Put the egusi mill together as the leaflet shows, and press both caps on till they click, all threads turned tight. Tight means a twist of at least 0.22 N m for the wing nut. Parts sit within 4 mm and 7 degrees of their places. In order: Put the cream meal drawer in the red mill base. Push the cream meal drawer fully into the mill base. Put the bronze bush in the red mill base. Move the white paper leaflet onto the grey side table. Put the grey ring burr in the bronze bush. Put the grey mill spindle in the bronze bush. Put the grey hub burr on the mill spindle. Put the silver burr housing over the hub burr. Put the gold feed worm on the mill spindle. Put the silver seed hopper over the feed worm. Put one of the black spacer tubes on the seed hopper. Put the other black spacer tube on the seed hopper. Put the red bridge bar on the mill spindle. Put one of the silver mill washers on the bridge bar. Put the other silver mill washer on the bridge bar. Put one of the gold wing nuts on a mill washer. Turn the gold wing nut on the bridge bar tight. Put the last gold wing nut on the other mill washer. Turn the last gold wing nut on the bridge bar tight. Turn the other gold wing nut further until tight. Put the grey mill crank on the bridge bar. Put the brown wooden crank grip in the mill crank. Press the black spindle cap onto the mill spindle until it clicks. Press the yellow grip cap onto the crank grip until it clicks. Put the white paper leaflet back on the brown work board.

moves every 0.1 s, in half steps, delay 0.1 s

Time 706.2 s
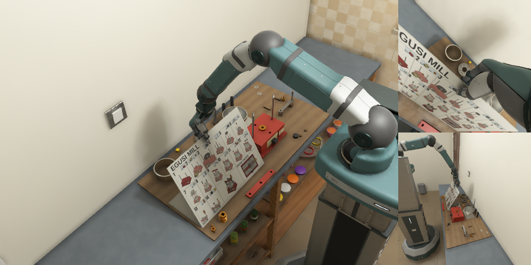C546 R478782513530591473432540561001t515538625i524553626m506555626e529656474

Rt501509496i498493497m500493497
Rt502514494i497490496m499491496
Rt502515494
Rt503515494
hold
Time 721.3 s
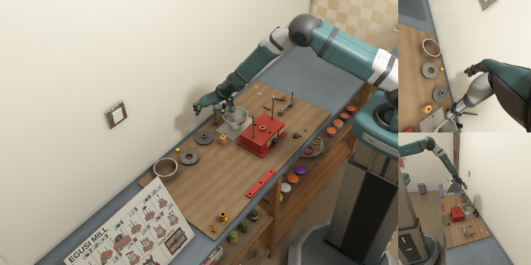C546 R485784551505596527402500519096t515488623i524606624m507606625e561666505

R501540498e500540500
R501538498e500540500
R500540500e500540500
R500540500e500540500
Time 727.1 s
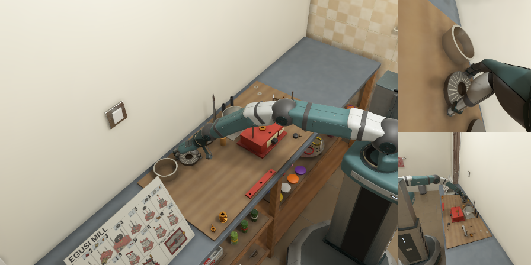C546 R456841543502596528400500508089t515493625i524596625m507598626e551741500

Rt501525502i499487501m500487499
Rt502535501i499482501m500483498
Ri499481501
Rm499483499
hold
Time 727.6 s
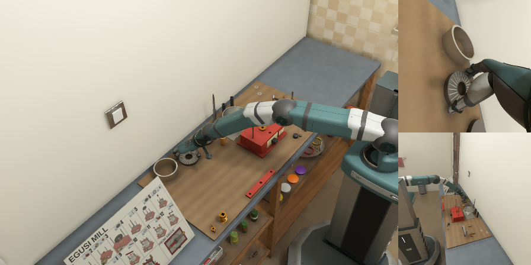C546 R456841543502596528400499508083t515497625i524595625m506596625e551741500

hold
Rt503531501i499485501m500483499
hold
hold
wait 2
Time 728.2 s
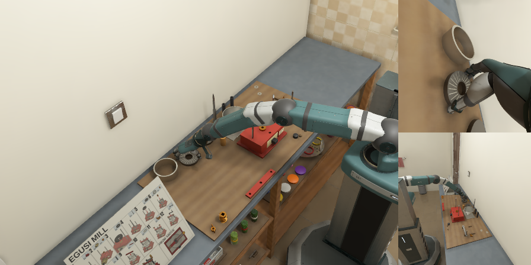C546 R456841543502596528400500507084t517497625i523595625m506596625e551741500

Rt501531501
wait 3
R502498501
R502492501
R502476501
R501454503
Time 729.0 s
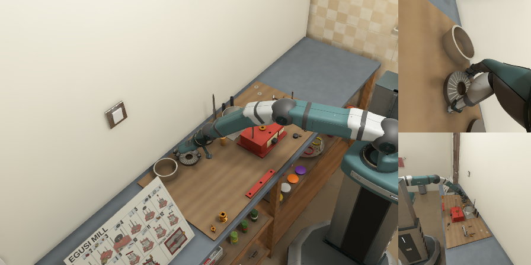C546 R456840543503596528400501507083t518497625i524595625m506596626e551739500

R499422502
R502398501
R511378505500502500500
R530376512500504500500
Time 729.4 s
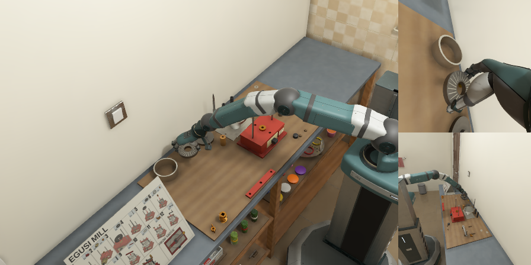C546 R457821544502596528400500508083t518497625i524595625m506596626e554723499

R565402529500510500500
R596436542500514500500
R616468552498516499500
R622486554498518499500
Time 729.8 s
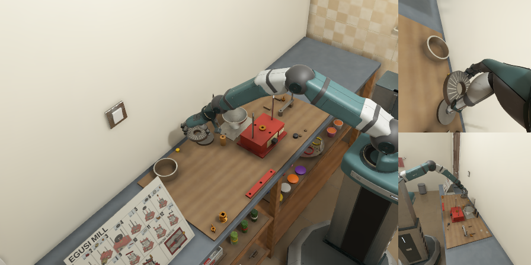C546 R475806552504596527401499517083t518497625i524595625m506596626e564702501

R626496556499518497500
R626498556501518498500
R625498557500520500500
R626498559500522500500
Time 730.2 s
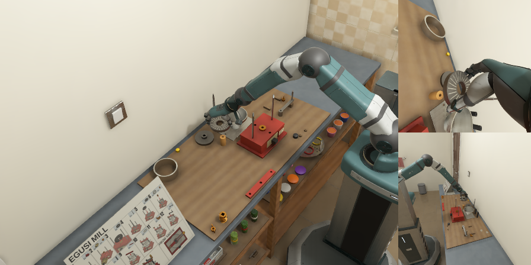C546 R501806563508596526405499530083t518497625i524595625m506596626e575692506

R626498559499522497500
R627498554499522497500
R622506539500520500500
R617518517500518500500
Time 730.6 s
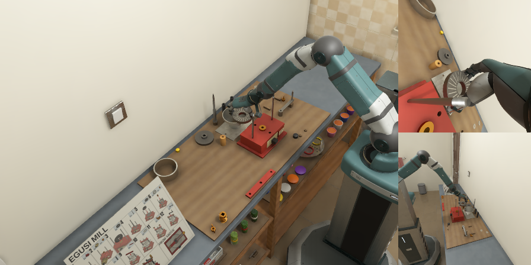C546 R527807573512596525411500545083t518497625i524595625m506596626e585686510

R596534483
R573544456501504498500
R545548460
R523542479
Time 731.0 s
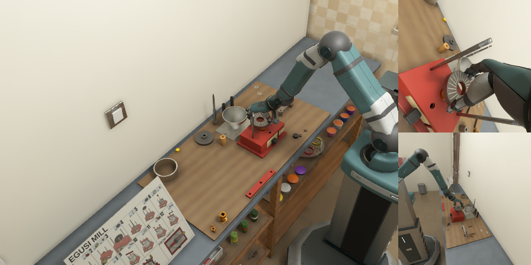C546 R542816566513596525413499549083t518497625i524595625m506596626e588686512

R508524495
R501506498498500499500
R500496500
hold
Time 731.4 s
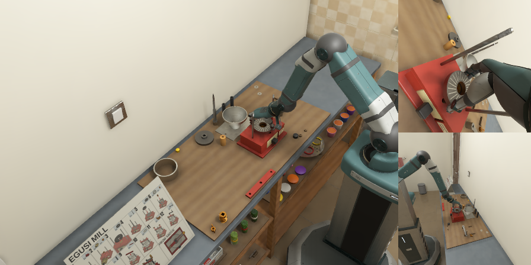C546 R543819566514596524413500549083t518497625i524595625m506596626e587688514

hold
hold
hold
hold
R498502499
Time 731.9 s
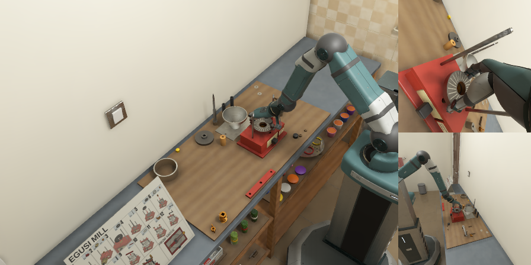C546 R543819566514596524413500549083t518497625i524595625m506596626e587688514

R498506499499502502500
R498508499
R500506500
R500506500
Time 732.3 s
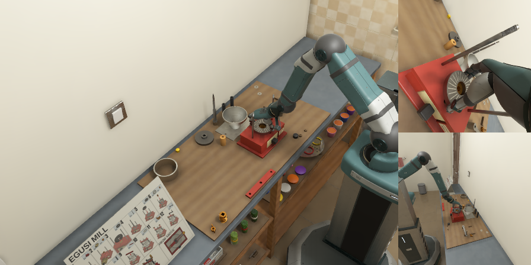C546 R543822566514596523413500550083t518497625i524595625m506596626e586689515

R500506500
hold
R501498498
hold
